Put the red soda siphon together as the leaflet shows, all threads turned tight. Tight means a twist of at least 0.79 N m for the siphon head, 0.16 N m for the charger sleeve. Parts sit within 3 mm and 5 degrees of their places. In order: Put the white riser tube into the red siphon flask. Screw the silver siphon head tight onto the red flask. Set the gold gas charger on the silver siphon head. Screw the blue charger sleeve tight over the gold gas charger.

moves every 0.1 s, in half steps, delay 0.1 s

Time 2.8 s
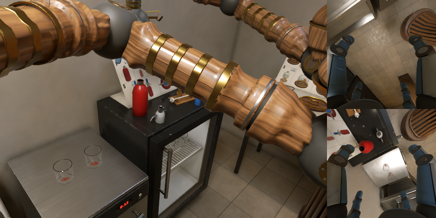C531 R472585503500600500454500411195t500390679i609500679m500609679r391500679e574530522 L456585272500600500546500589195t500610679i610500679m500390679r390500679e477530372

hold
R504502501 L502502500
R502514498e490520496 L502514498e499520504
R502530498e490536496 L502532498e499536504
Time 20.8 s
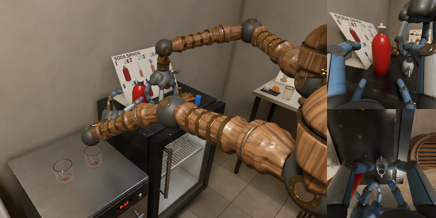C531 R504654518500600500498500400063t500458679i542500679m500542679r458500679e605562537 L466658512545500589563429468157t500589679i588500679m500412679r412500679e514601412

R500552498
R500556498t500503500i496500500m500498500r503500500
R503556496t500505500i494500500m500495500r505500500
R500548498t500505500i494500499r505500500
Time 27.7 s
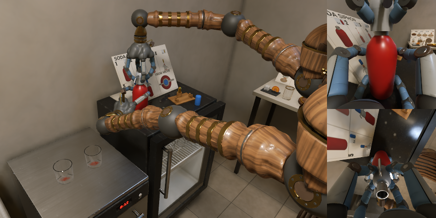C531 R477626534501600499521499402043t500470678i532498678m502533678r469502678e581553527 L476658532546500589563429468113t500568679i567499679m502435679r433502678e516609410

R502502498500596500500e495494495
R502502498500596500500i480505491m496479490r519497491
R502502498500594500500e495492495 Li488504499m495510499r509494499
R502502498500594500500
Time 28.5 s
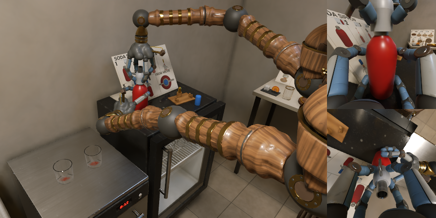C531 R477627534500600499407499464043t500470678i532499678m501533678r468501678e582548526 L476658532546500589563429468113t500568679i567499679m502434679r433501678e515609410

R501502496502594500500e493488493 L503498494
R501502496502594500500
R500502498500594502500e491488492
R500500498500596502500
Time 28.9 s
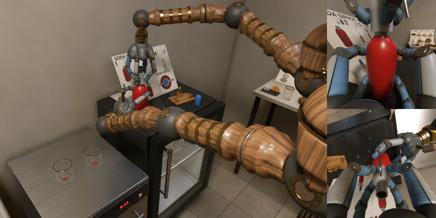C531 R477627533499600500406499533043t500469678i531499678m501533678r468500678e582544525 L476658532546500589563429467113t500568679i567499679m502434679r433501678e515610409

R500502498500598500500e488490490
R500502498500600500500
R500500498500600500500e486486487 Li488506498r509493499
R500502498500598500500
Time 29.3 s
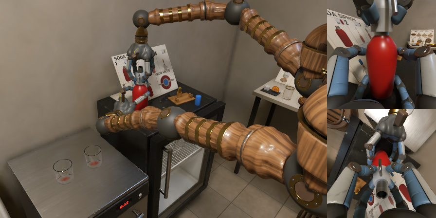C531 R477627533499600500452499588043t500469678i531499678m500532678r468500678e581540524 L476658532546500589563429467113t500568679i567499679m502435679r433501678e515610409

R500502498502598500500e484486485
R502500498502600500500
R502500498500600500500e482486485 Lm493510498
R500502498500598500500
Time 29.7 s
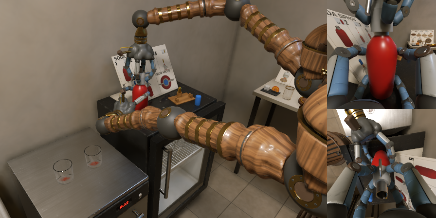C531 R477627533500600501515499599043t500469678i531499678m500533678r468500678e579535521 L476658532546500589563429467113t500568679i567500679m502435679r433501678e515610409

R500502498502596500500
R502500498502584500500e488510498
R502502498500568500500t501510496i484504493m498482492r518498492
R500502498500542500500t500504498i493502497m499492497r507499497
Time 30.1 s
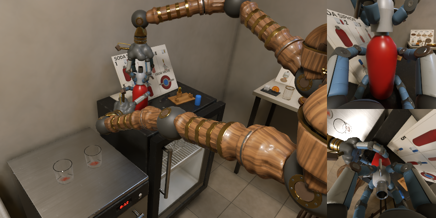C531 R477627534500600502577499564043t500469678i531500678m500533678r468500678e578532519 L476658532546500589563429467113t500568679i567500679m502435679r433501678e515610409

Rt500499500i501500500m500501500r499500500 Lt501492499i488507498m492509499r509492499
R503490496500500500500t500499500m500501500
R503474496t500498500i502500500m500501500r499500500e499510504
R503452496t500498500i502501500m500502500r498500500e505512507
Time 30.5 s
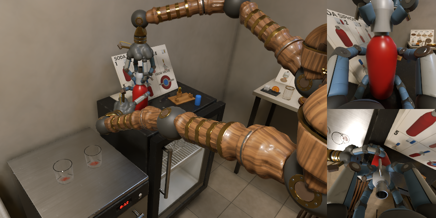C531 R477626534501600501590499543047t500468678i533499679m500534678r466500678e578532519 L476658532546500589563429467113t500568679i567500679m502435679r433501678e515610409

R503436496500498502500t500496500i504500500m500504500r496500500
R503446496498480502500t500495500i506500500m500505500r496500500
R501466496498454500500i505500500m500503500r497500500e496536513
R500488498500428500500t500497500r498500500e497576530
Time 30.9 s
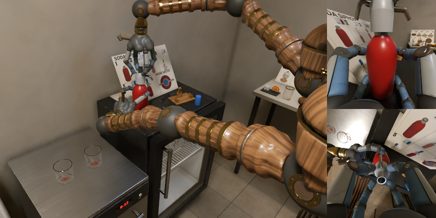C531 R477615534500600500587500549055t500463678i537500679m500538678r463500678e580531520 L476658532546500589563429468113t500568679i567500679m502434679r433501679e515609410

R500498498500408500500t500501500i499500500m500499500r501500500e494606535
R502500498500402498500t500507500i492500500m500494500r507500500e492598525
R502502498500404498500t500511500i489500500m500489500r511500500
R501500494500406500500t500510500i490500500m500489500r510500500
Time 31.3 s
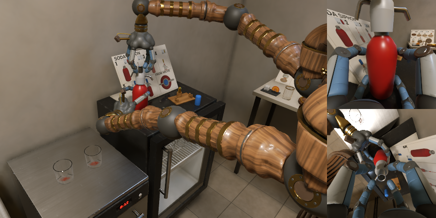C531 R477614534500600500550500587057t500462678i539500679m500538678r462500678e582547526 L476658532546500589563429468113t500568679i567500679m502434679r433501679e515609410

R501498494500408500500t500503499i494500498m500495498r505500498e490516498
R503498496502408500500t500502500i497500500m500499500r502500500
R501498496500406500500t500502499i497500499m500497499r503500499
R501500496500406498500t500499501i502500501m500502501r498500501e485514495
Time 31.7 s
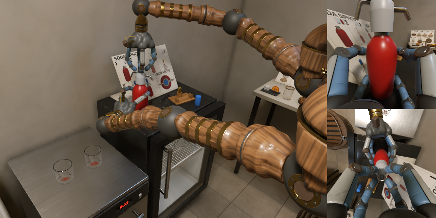C531 R477614534500600500473500596037t500472678i528500678m500528678r472500678e582551527 L476658532546500589563429468113t500568679i567500679m502434679r433501679e515609410

R500500498500408498500t500499500i500501500m500501500r499500500
R501496496500408500500t500505498i492500497m500493497r507500497e489510496
R501498496500406500500t500501500i499500500m500500501r501500500
R501496496500406500500t500504498i493500497m500494497r507500497e490510496
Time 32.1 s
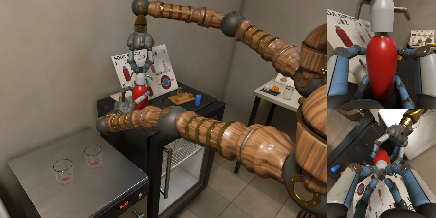C531 R477614534500600500422500562037t500472678i527500678m500529678r472500678e581554527 L476658532546500589563429468113t500568679i567500679m502434679r433501679e516609410

R501498496500408500500t500498502i503500502m500503502r497500502
R500498498502408500500t500501500i499500500m500499500r501500500
R503500496500406500500t500505498i493500497m500492497r507500497e488514498
R503498496500406500500t500499500i503500501m500501501r498500501
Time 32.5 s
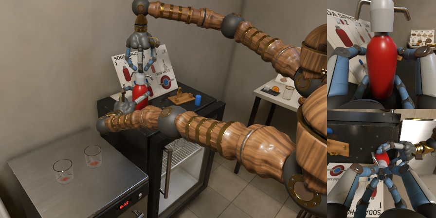C531 R477614534500600500401500487032t500474678i524500678m500526678r475500677e581556528 L476658532546500589563429468113t500568679i567500679m502434679r433501679e515609410

R503498496500408500500e490506496
R501498496500408500500t500496502i507500503r494500503
R500496498502406500500i503500501r498500501e489508496
R500498498502406500500
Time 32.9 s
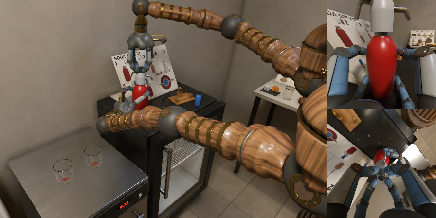C531 R477614534500600499433500426032t500474678i526500678m500526678r474500678e581557528 L476658532546500589563429468113t500568679i567500679m502434679r433501679e515609410

R501498496500408500500e490508496
R501498494500408500500
R503498496500406500500e492506497
R503498496500406500500
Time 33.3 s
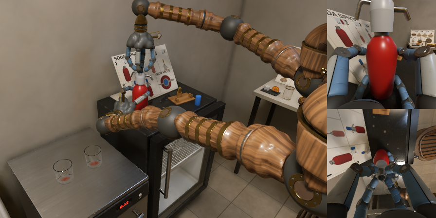C531 R477614534500600500498500400033t500473679i527500679m500526678r473500679e580558528 L476658532546500589563429468113t500568679i567500679m502434679r433501679e515609410

R502498498500408500500
R501498496500408500500t500504500i495500500m500496500r504500500e489510496
R501498496500406500500
R501496496502412502500t500505500i495500500m500496500r504500500e494500497
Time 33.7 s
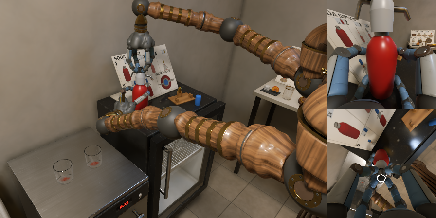C531 R477614534501600500564499423032t500474679i526500679m500526679r474500679e580559528 L476658532546500589563429468113t500568679i567500679m502434679r433501679e515609410

R501498496500426502500t500504500i495500500m500495500r505500500
R502496498500448500500t500504500i495500500
R500498498500474500500t500500501i497500500m500495500r505500500
Rt500502499i496500498m500497498r504501498
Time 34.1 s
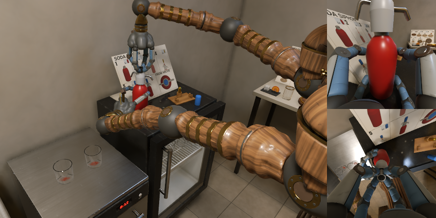C531 R477614534500600500595500468022t500479679i521500679m500521679r479500679e580560528 L476658532546500589563429468113t500568679i567500679m502434679r433501679e516609410

R501500496t500508496i488499494m501489494r511501494
Rt500513492i481498489m501481489r518501489
R501498496502512500500t500514492i479498487m501479488r520501488
R501498496500532500500
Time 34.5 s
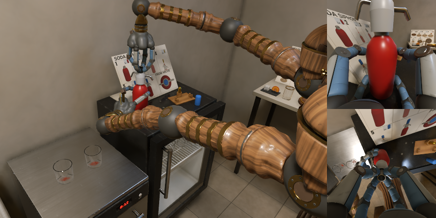C531 R477614534500600500596500471020t500480679i520501679m499520679r480500679e580560528 L476658532546500589563429468113t500568679i567500679m502434679r433501679e516609410

R501498496500554500500i480498488e489500496
R501496496500576500500i480500488
R501496496500588500500t500512493m497481489r518498490e493494495
R502496498500590500500i480505488m494481489r517495490
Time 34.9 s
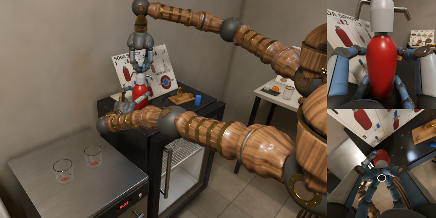C531 R477614534500600500577500437018t500481678i520497679m504519678r482503677e580560528 L476658532546500589563429468113t500568679i567500679m502434679r433501679e515609410

R502496498500590500500
R502496498500592500500i480506488m493481489r517493490e492500497
R503496496500592500500
R503496496500592500500e490496496
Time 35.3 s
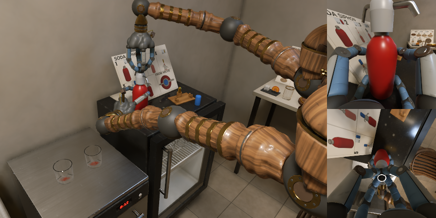C531 R477614534500600500520500402018t500481678i520497678m504519678r482503678e580558528 L476658532546500589563429467113t500568679i567500679m502434679r433501679e515609410

R501496496500592500500i480507488m493481489r517493490
R501496496500590500500e491496494
R501496496500590500500
R502496498500592500500
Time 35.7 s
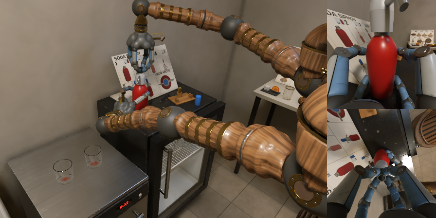C531 R477614534500600500461500408018t500481678i519498678m502519678r481501678e581557528 L476658532546500589563429467113t500568679i567500679m502434679r433501679e515609410

R501496496500592500500e493496495
R501496496500592500500
R501496496500592500500
R501496496500592500500t501513493i480507489m494481489r518493490e489500496
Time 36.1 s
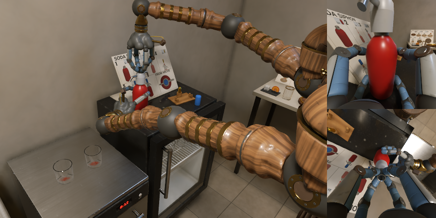C531 R477614534500600500411500454018t500481678i519499678m501519678r481501678e581556528 L476658532546500589563429467113t500568679i567500679m502434679r433501679e515609410

R500496498500590500500
R501496496500590500500e491494494
R501496496500592500500
R502498498500592500500e491494494
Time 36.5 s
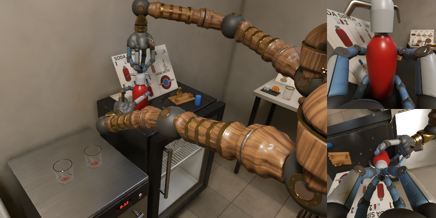C531 R477614534500600500402500521018t500481678i519500678m500519678r481500678e581555528 L476658532546500589562429467113t500568679i567500679m502434679r433501679e515610409

R502496498500592500500
R502496498500592500500
R500498498500590500500e493498495
R502498498500590500500
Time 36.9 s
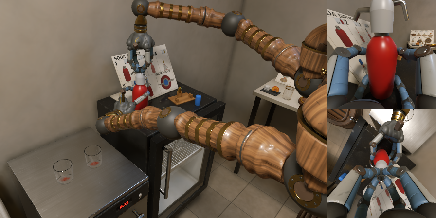C531 R477614534500600500445500584018t500481678i519500678m500519678r480499678e581553527 L476658532546500589563429467113t500568679i567500679m502434679r433501679e515609410

R503496496502592500500
R503496496502592500500e493494495
R500498498500592502500
R501496496500592502500e495492495
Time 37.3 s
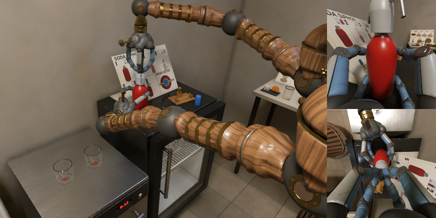C531 R477614534501600500502500600018t500481678i519500678m500519678r480499678e581551527 L476658532546500589563429467113t500568679i567500679m502434679r433501679e515609410

R503496496500592500500
R501498496500590500500
R501496496500584500500t500507496i489503494m498489494r511497494e491494494
R503496496502570500500t500501500i499500500m500499500r501500500
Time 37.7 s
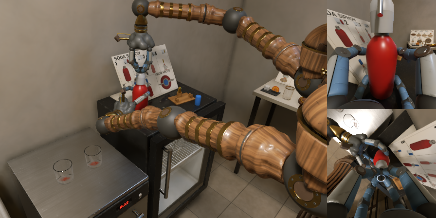C531 R477615534500600500571500570018t500481678i518500678m499519678r480499678e581549527 L476658532546500589563429467113t500568679i567500679m502434679r433501679e515609410

R501498496502548500500t500499500i501500500m500501500r499500500
Rt500498500i501501500m499501500r499499500
R503498496500494500500t500498499i501501499m499502499r498499499
R503498496500470500500t500498499i502501499m499502499r498499499
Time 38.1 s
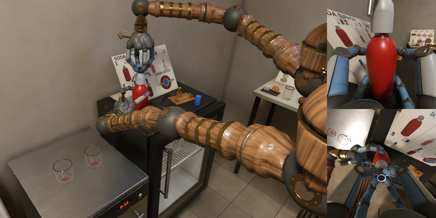C531 R477614534500600500592500540022t500479679i521499679m500521679r479500679e581547526 L476658532546500589563429468113t500568679i567500679m502434679r433501679e515610409

R501498496500446500500t500496500i506501499m500505500r495500500e490508496
R501498496500426500500i506501500
R500496498500414500500t500497501i504500501
R502498498500410500500e488520500
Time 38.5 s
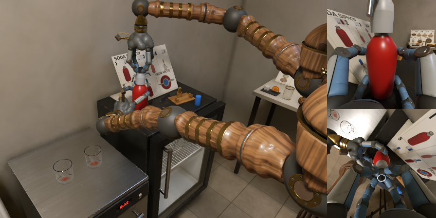C531 R477614534500600500571500571030t500475678i525500678m500525678r475500678e581548526 L476658532546500589563429468113t500568679i567500679m502434679r433501679e515609410

R503498496500408500500
R501498496500410500500e488516498
R501498496500410500500
R501498496500410500500e490508496
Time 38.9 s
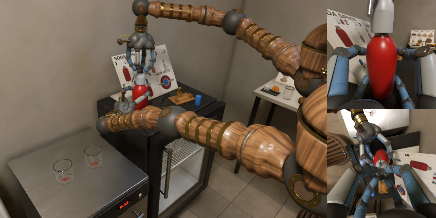C531 R477615534500600500509500600033t500474679i527500679m500526679r473500679e581551527 L476658532546500589563429468113t500568679i567500679m502434679r433501679e515609410

R501498496500410500500
R500496498500410500500
R501498496500410500500e488516498
R503500496500410500500
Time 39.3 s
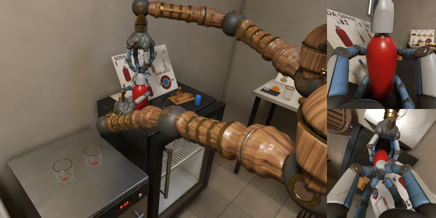C531 R477614534500600500451500587033t500474679i527500679m500526679r473500679e581553527 L476658532546500589563429468113t500568679i567500679m502434679r433501679e515609410

R503498496502410500500e490512498
R500498498502410500500
R500496498500408500500e489508496
R501498496500408500500
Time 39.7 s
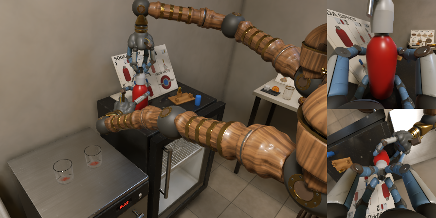C531 R477614534500600500404500528033t500474679i527500679m500526679r473500679e581555528 L476658532546500589563429468113t500568679i567500679m502434679r433501679e515609410

R501498496500410500500e489508496
R503498496500410498500
R503496496502410500500
R501498496500410500500e489510496
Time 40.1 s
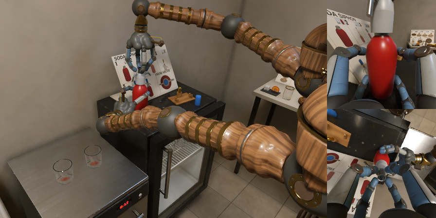C531 R477614534500600500408500460033t500474679i527500679m500526679r473500679e581556528 L476658532546500589563429468113t500568679i567500679m502434679r433501679e515609410

R501498496500410500500
R501498496500410500500e489508496
R503498496502410500500
R501498496502410500500e490508496
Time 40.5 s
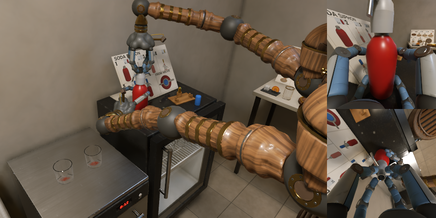C531 R477615534500600500454500411033t500474679i527500679m500526679r473500679e581558528 L476658532546500589563429468114t500568679i567500679m502434679r433501679e515609410

R501498496500410500500
R500498498500410500500e489508496
R502498498500410500500
R503498496500410500500e490506496
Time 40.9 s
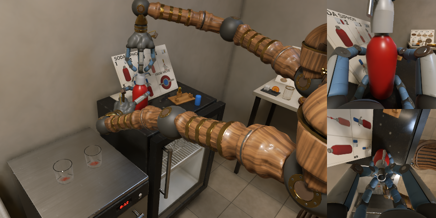C531 R477614534500600500521500402033t500474679i527500679m500526679r473500679e580559528 L476658532546500589563429468114t500568679i567500679m502434679r433501679e515609410

R503498496500410500500t500505500i494500500m500496500r505500500
R501496496502410500500e489506496
R501498496500416500500t500505500i494500499m500495500r505500500
R501498496500430500500t500505500i494500499m500495500r505500500e490502496
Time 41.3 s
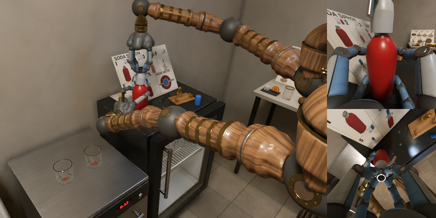C531 R477614534500600500578500438027t500477679i523500679m500524679r476500679e580560528 L476658532546500589563429468114t500568679i567500679m502434679r433501679e515609410

R501498496500452500500t500503500i494500500m500495500r505500500
R501496496500478502500t500500499i500499500m500495500r500501500
Rt500506497i493499496m501493496r508501496
Rt500512494i485498491m501486491r515501491
